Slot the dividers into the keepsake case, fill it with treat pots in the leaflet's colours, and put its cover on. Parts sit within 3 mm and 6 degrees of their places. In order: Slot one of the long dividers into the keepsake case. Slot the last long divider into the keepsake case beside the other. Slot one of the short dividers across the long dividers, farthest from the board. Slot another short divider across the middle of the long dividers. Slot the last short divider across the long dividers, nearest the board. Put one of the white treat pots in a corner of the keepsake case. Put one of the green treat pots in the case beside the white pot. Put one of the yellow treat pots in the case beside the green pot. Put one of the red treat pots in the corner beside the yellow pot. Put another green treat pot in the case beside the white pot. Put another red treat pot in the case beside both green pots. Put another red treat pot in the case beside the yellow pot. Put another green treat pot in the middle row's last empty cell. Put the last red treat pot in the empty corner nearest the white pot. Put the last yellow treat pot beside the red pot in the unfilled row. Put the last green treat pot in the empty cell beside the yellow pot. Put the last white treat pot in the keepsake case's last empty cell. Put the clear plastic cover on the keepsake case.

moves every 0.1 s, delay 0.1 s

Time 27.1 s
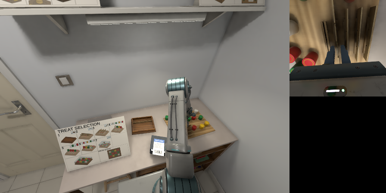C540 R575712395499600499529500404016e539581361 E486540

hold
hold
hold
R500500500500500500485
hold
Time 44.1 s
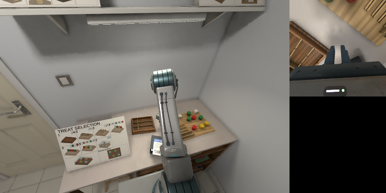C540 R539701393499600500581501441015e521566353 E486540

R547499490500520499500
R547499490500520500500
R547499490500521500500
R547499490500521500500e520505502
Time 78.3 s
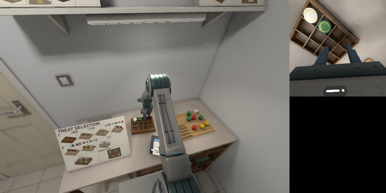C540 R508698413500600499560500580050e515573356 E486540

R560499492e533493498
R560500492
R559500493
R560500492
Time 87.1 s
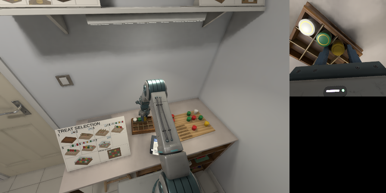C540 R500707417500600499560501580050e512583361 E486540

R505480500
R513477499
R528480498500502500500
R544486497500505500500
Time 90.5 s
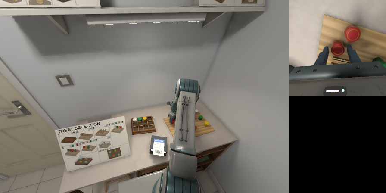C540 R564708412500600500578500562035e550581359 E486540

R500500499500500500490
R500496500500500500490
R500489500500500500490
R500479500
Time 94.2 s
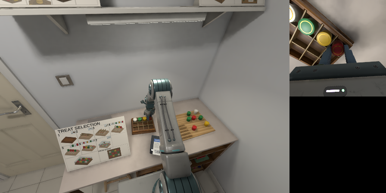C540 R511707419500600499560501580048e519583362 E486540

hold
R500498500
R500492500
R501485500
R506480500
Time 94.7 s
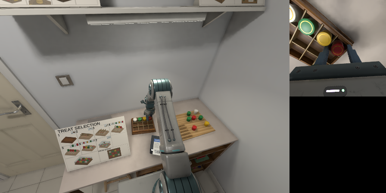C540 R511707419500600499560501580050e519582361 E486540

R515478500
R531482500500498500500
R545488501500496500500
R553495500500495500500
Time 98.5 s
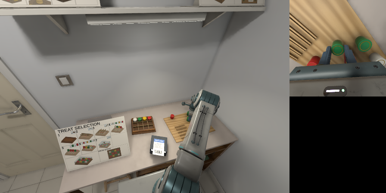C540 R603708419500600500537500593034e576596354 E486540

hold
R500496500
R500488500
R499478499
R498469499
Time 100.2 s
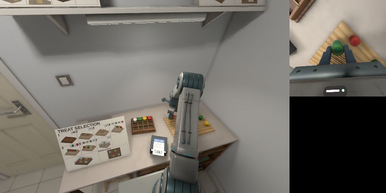C540 R554693412500600500546500589034e546569353 E486540

R442500493500504500500
R442500493500504500500
R443500493500503501500
R443500492500503501500
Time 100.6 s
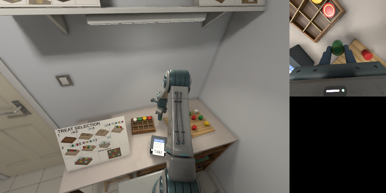C540 R531693409500600500551500586034e532567353 E486540

R443500493500504500500
R442499493500504500500
R442500493500504500500
R443500493500504501500
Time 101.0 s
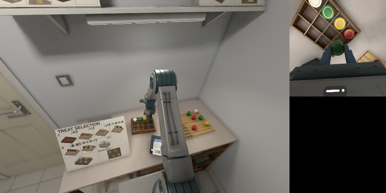C540 R505693406500600500556500583034e514566351 E486540

R447501493500503501500
R454503494500502500500
R465506495500502500500
R478508497
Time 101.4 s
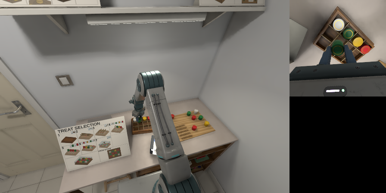C540 R486693404500600500559500580034e505567350 E486540

R489507499
hold
hold
hold
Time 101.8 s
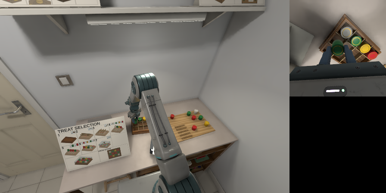C540 R480696403499600500560500580034e500570350 E486540

R500505500
R499510501499500500500
R499516501
R500517501
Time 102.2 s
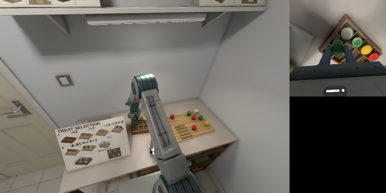C540 R480699403499600499560501580034e500571351 E486540

R500518499
R500516500
R500514500
R500511500
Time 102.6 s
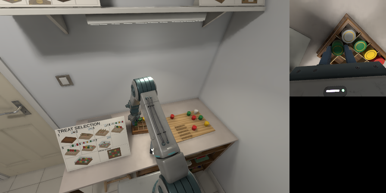C540 R480706403499600499560501580034e499576354 E486540

hold
R500502500
hold
hold
R500502500500500500516
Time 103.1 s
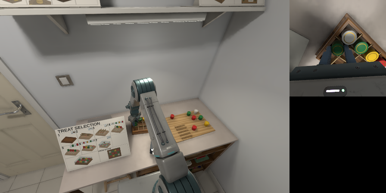C540 R479707403500600499560501580034e499578355 E486540

hold
R500501500
hold
R500494500
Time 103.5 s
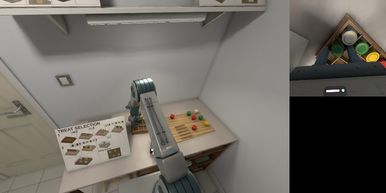C540 R480708403500600499560501580050e499578355 E486540

R500487500
R505480501
R514478503
R528480508
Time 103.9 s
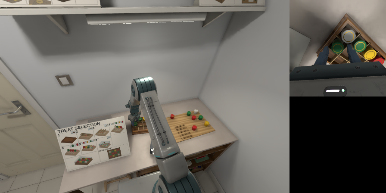C540 R480704403500600500560501580050e500575354 E486540

R542487512
R553493514
R558497515e532499507
R559498516
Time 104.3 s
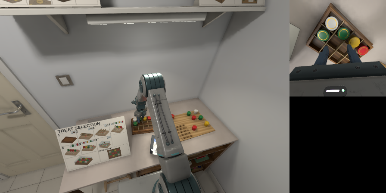C540 R498698408499600499560501580050e513571355 E486540

R559499516
R559500515500499499500
R559500515
R558499516
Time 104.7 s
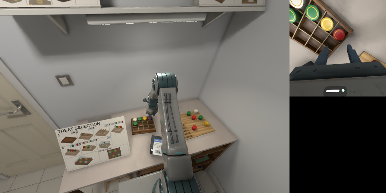C540 R519697414500600499560501580050e524572357 E486540

R558499516
R558499515
R558500515
R555501515
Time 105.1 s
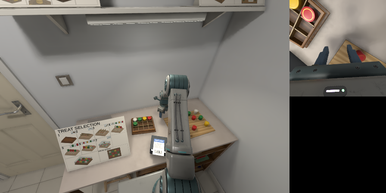C540 R545697421500600499560501580050e541577359 E486540

R549503513
R537505510
R523507506
R511507503
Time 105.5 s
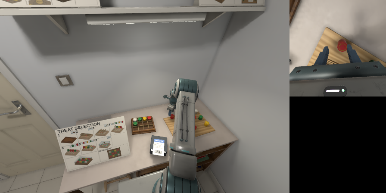C540 R563698425500600499560501580050e550584360 E486540

R504504501
hold
hold
hold
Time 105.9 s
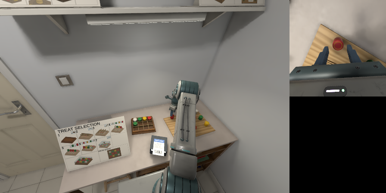C540 R565700426500600499560501580050e551585360 E486540

R501505499
R502510499
R502516499
R501518499
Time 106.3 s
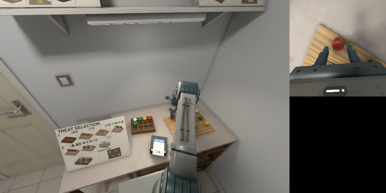C540 R565702426500600500560500580050e551586361 E486540

R501516499
R501512500
R500506500501500500500
hold
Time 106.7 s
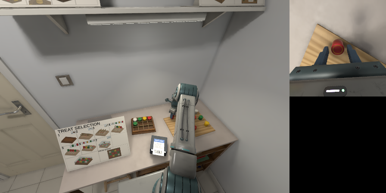C540 R566708426500600499560500580050e552590362 E486540

hold
R500500500
hold
R500500500500500500460
R500500500500500500460
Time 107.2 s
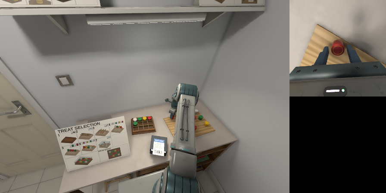C540 R566708426500600500560500580048e552590362 E486540

R500500500500500500460
R500500500500500500490
R500496500500500500490
R500488500500500500490
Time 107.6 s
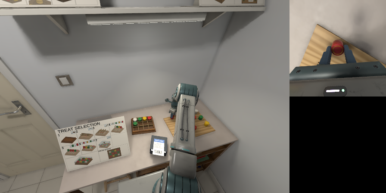C540 R566708426500600500560500580033e552590362 E486540

R499478500
R498469499
R489469497
R475474493
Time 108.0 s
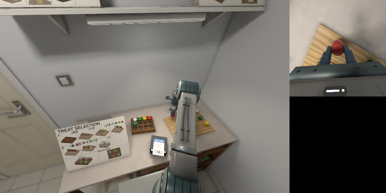C540 R565699425500600501560500580033e551585360 E486540

R460483489
R450491486
R445497485
R443500484
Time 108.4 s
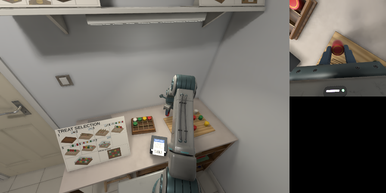C540 R549693421500600500560500580033e543575357 E486540

R443500484
R444500484
R444499485
R444500484
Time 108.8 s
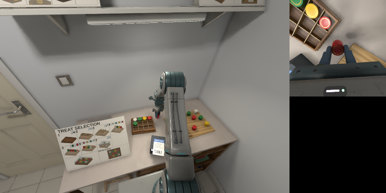C540 R526693415500600500560500580033e530570355 E486540

R444500484
R444500484
R448501486
R455504488e470501494
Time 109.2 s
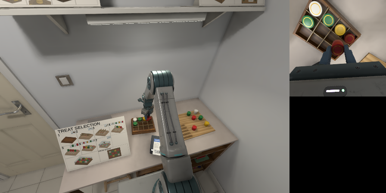C540 R501693408500600500560500580033e513567352 E486540

R466506491500500501500e476503497
R478508494e485504499
R490506497e493504501
R496504499e498503501
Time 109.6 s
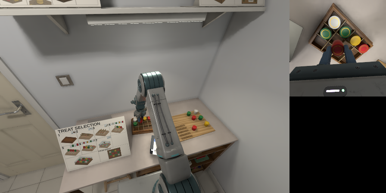C540 R491696405500600500560500580033e507568352 E486540

hold
hold
hold
R501504500
R501510499499500500500
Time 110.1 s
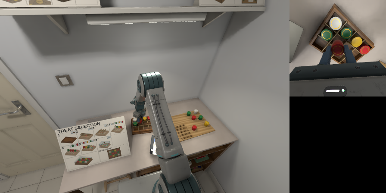C540 R490697405500600500560500580033e506569352 E486540

R500515499
R500517500
R500517500
R500517500
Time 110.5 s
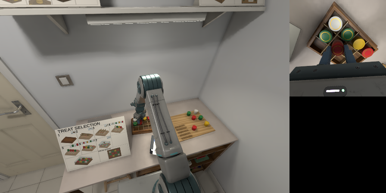C540 R491702405500600499560501580033e506573354 E486540

R500514500
R500511500
R500505500
R500502500
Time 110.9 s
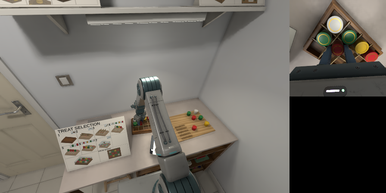C540 R490707405500600500560501580033e505577356 E486540

hold
hold
R500501500500500500517
hold
hold
